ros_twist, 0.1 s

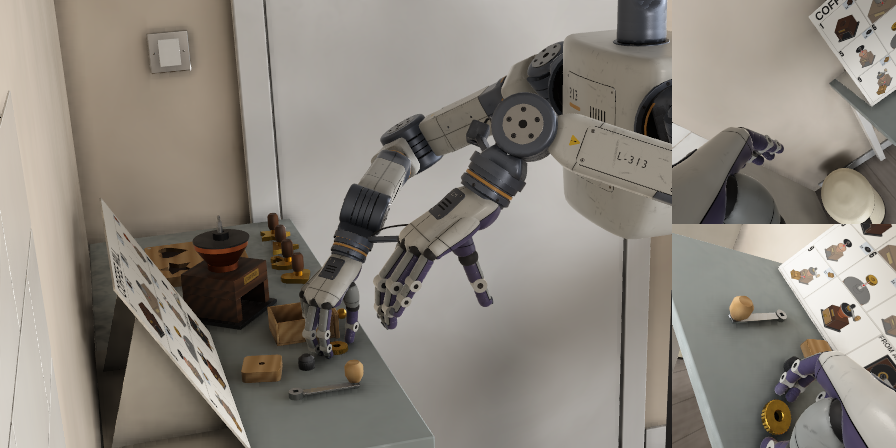R 514 -110 15, 0 0 -100, 82 57 0, 45, tips 15 17 124, 24 77 126, 7 77 125, -10 40 66, -21 39 59. L 501 382 271, 0 0 -100, -100 0 0, 96, tips 15 12 123, 21 -106 124, 4 -106 125, -13 -107 122, -28 -104 102. Camera 842 1465 747, -20 -93 -31, -97 23 -6

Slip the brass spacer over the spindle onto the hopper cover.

right_twist: {linear: {x: 0.000, y: 0.000, z: 0.000}, angular: {x: 0.00, y: 0.00, z: 0.00}}
right_gripper: {position: 0.039}
right_thumb: {thumb_x: -0.001, thumb_y: 0.049, thumb_z: 0.003}
right_index: {index_x: 0.000, index_y: -0.060, index_z: 0.000}
right_middle: {middle_x: 0.000, middle_y: -0.051, middle_z: 0.000}
right_ring: {ring_x: 0.000, ring_y: 0.000, ring_z: 0.000}
right_little: {little_x: 0.000, little_y: 0.000, little_z: 0.000}
left_twist: {linear: {x: 0.000, y: 0.000, z: 0.000}, angular: {x: 0.00, y: 0.00, z: 0.00}}
left_gripper: {position: 0.096}
left_thumb: {thumb_x: 0.000, thumb_y: 0.000, thumb_z: 0.000}
left_index: {index_x: 0.000, index_y: 0.000, index_z: 0.000}
left_middle: {middle_x: 0.000, middle_y: 0.000, middle_z: 0.000}
left_ring: {ring_x: 0.000, ring_y: 0.000, ring_z: 0.000}
left_little: {little_x: 0.000, little_y: 0.000, little_z: 0.000}
